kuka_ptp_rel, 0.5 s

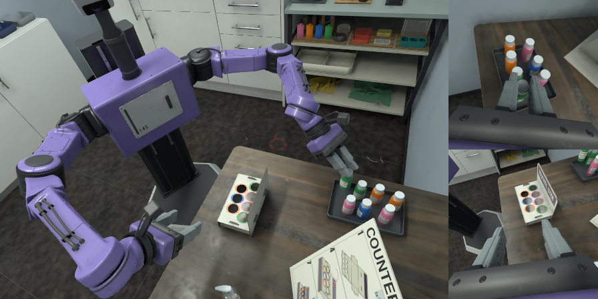R joints 114 24 60 46 30 -120 127, 590 -128 207, -31 70 -64, 91 41 0, 60. L joints 84 57 102 95 30 71 31, 698 314 118, 78 8 -62, 10 -100 0, 21. Torso joints 553. Base. Camera 943 -143 777, -61 28 -74, 57 81 -17

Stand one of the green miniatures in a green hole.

R: PTP_REL {A1 -0.11, A2 -0.13, A3 0.01, A4 -0.22, A5 0.06, A6 -0.10, A7 0.03}
L: PTP_REL {A1 7.66, A2 0.89, A3 -2.26, A4 16.94, A5 -10.72, A6 23.17, A7 7.87}
L: GRIP(0.2)
